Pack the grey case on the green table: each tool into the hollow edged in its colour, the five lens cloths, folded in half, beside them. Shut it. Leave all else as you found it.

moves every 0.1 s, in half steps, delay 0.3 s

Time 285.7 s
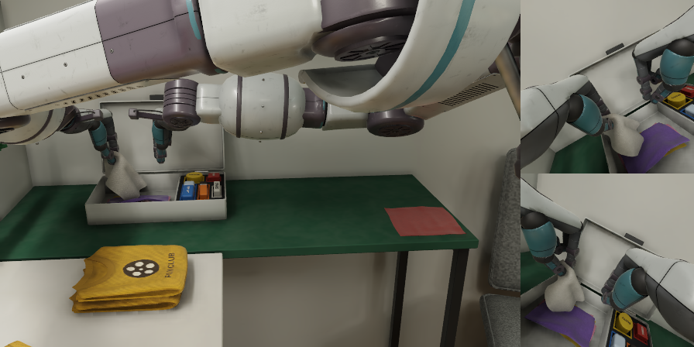C520 R436596558477593529481466592000t520548653i527564655m509554588e570556513 L406595558519593533495534406000t520454654i525435655m509444578e412527408

R501500498499498504500t500488500i499517502m500500502 L501496498498502499500
R501502498495498509500t500479500i498522501m500500505 L501492496497502497500
R503504497494496513500t500479500i496524500 L500488494497502495500
R501502496493496515500t501487500i497515498 L501486493497502495500
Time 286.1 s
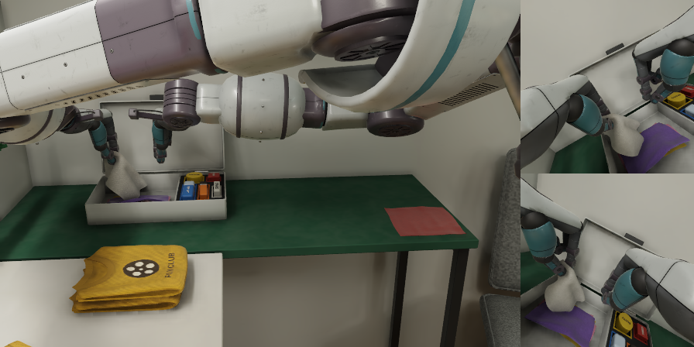C520 R436596558476593529481466592000t520545652i527567656m509554588e571556513 L406595557519593532494534406000t520454654i525435655m509444578e412527408

R503504497493496515500t501496500i498507499 L501488490495502493500
R503502497493496515500i499501499 L499486492495502493500
R503502497493496515500 L499486492495502493500
R503502497491496516500t500501501i499499500e527512505 L501486493495500493500
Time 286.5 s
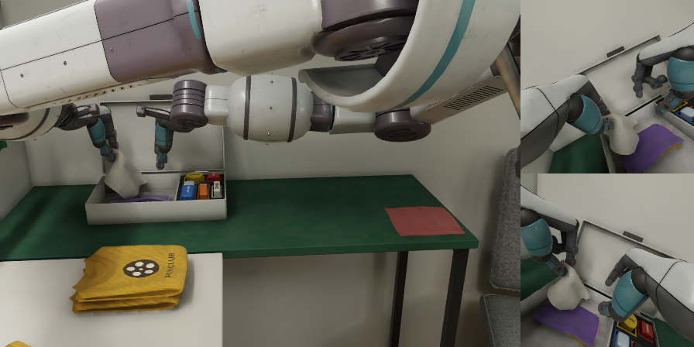C520 R436596557467591524482469593026t520525652i523590655m509554592e575559513 L406592556523593530494532405000t520454654i525435655m509444578e412525408

R503502497491496516500 L499486492495500493500
R501504496491494516500 L499486492495502493500
R501504496491494516500t501501500i500499500 L501484490495502493500
R503504497493496515500 L501484493497502495500
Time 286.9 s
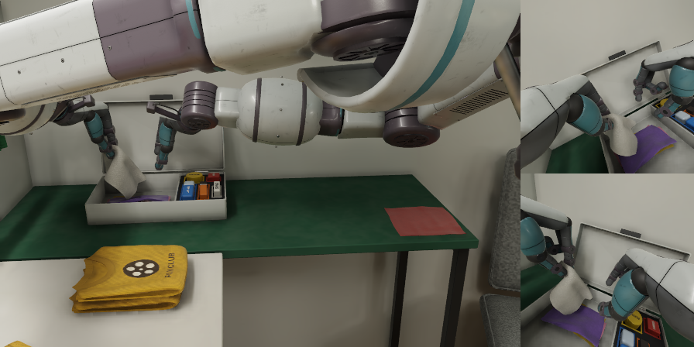C520 R436596556456588517482473595025t521526653i522590655m509554592e581562514 L407590554527593526495529404000t520454654i525435655m509444578e411524408

R504502495493496515500 L501486493497502495500
R502502494491496516500 L501488493495502493500
R503504497493496515500 L499488492495502493500
R501504498493496512500 L501490493497502495500
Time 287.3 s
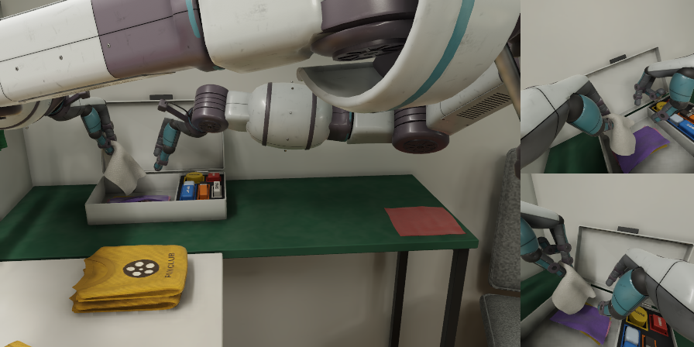C520 R436597555447584511482476595024t521527653i522589655m509554592e586565513 L407586552532592523495526404000t520454654i525435655m509444578e411523407

R501502498495496509500 L500492494498502496500
R500500497498498506500
hold
Rt500501500
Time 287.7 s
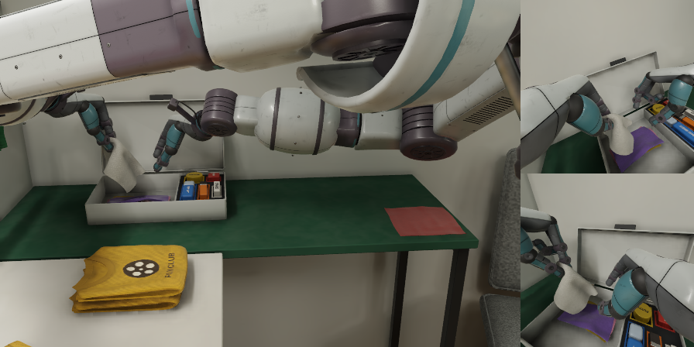C520 R436597554439579505481479596024t521527653i522589655m509554592e589568512 L407584551536591521494524403000t520454654i525435655m509444578e411522407

hold
hold
hold
hold
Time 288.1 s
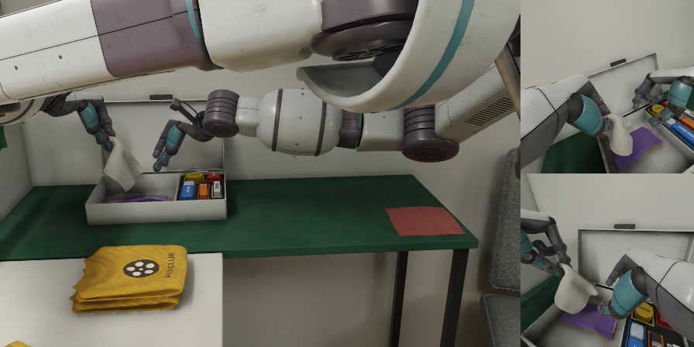C520 R436597554438579505481479596024t521528653i522589655m509554592e590569512 L407584550536591521494524403000t520454654i525435655m509444578e411522407

hold
hold
hold
hold
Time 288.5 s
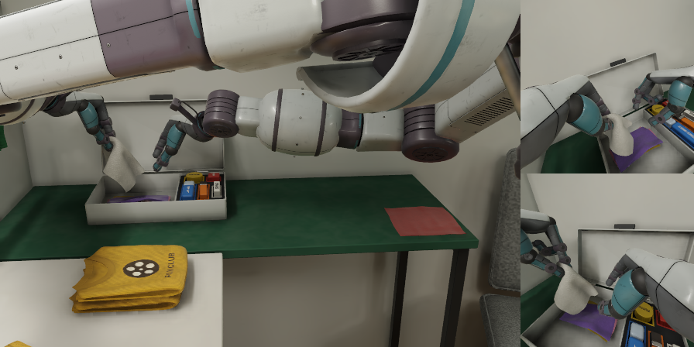C520 R436597554438579505481479596023t521528653i522589655m509554592e590569512 L407584550536591521494524403000t520454654i525435655m509444578e411522407

R496500502i500499500
R492502504499498502500t500504499i500495499m500500499e495492503
R485502506497498503500t500501500i500498500m500500501
R481504507496498505500t500502500i500498500m500500501 L500500500
R478506508496496505500t500504499i500496499m500500498
R478506508496496505500t500499500i500499500m499500500
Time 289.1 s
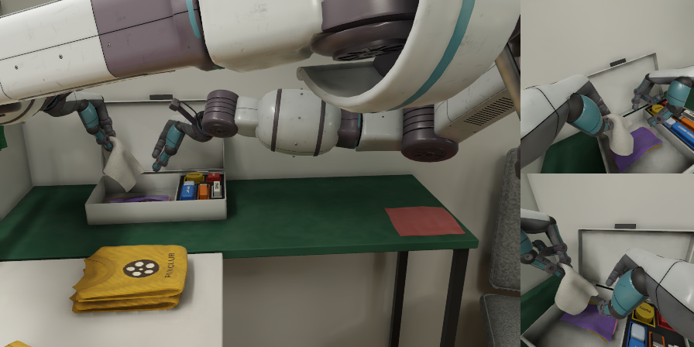C520 R435597554438578504480480596020t522530653i522586655m509554592e589568512 L407584550536591521494524403000t520454654i525435655m509444578e411522407

R479506509496496505500t500499500i500501500
R479508506496496505500t500498501m500500501
R479510506
R479512503
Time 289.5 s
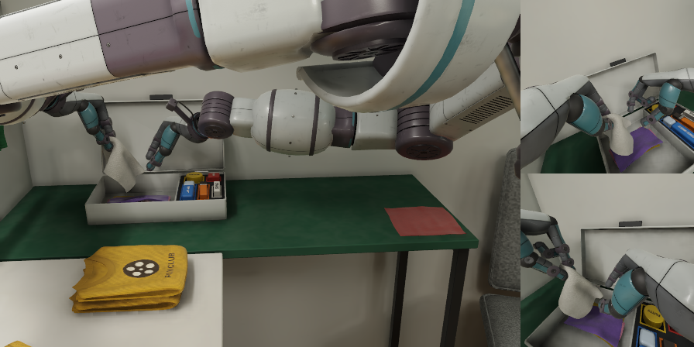C520 R430599555435576499478482596019t521530653i523585655m508554592e585567511 L407584550536591521494524403000t520454654i525435655m509444578e411522407

R480516502
R482518500
R483518499e482500493
R486518501e485498496
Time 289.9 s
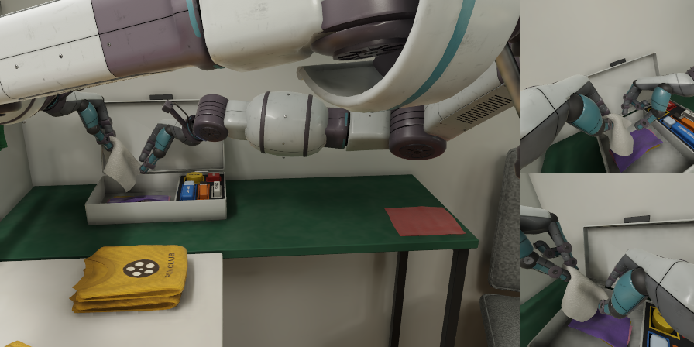C520 R426601556435576498477483596020t521530653i523586655m509554593e581567510 L407584550536591521494524403000t520454654i525435655m509444578e411522407

R489512501
R491510498499500502500
hold
hold
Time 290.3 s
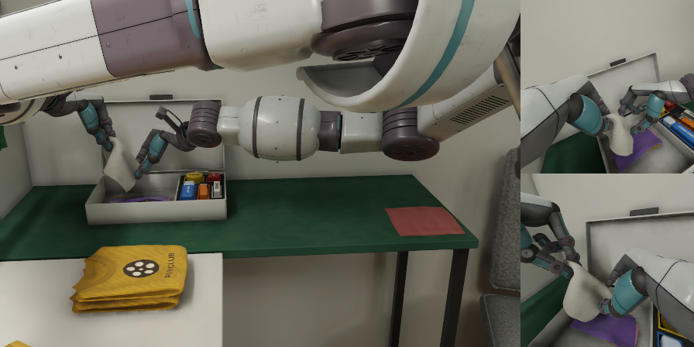C520 R422605556434575498477483596020t521530653i523586655m509554593e577567509 L407584550536591521494524403000t520454654i525435655m509444578e411522407

hold
hold
hold
hold
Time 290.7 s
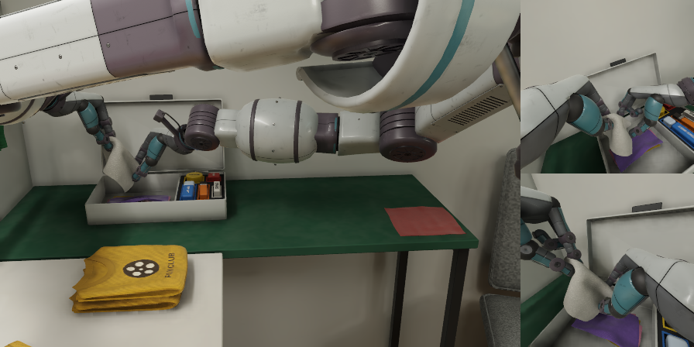C520 R422605556434575498477483596020t521530653i523586655m509554593e577567508 L407584550536591521494524403000t520454654i525435655m509444578e411522407

R498498499t500504500i500499500
R497498500t500506500i500496500
R496496499t500506500
R496496499t500505500i500496500
R497496497t500505500i501496500
R496496499t500504500
Rt499505500i500496501
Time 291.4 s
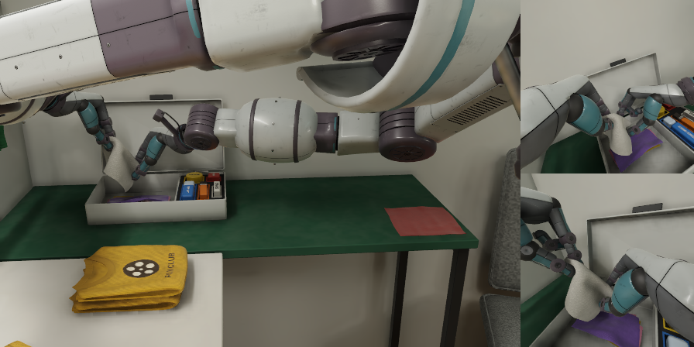C520 R421605556434575498477483596013t522536653i523583655m509554593e576567508 L407584550536591521494524403000t520454654i525435655m509444578e411522407

Rt500505500i500496501
Rt500505500i500495500
Rt500505500i501493500
Rt500505500i501492500
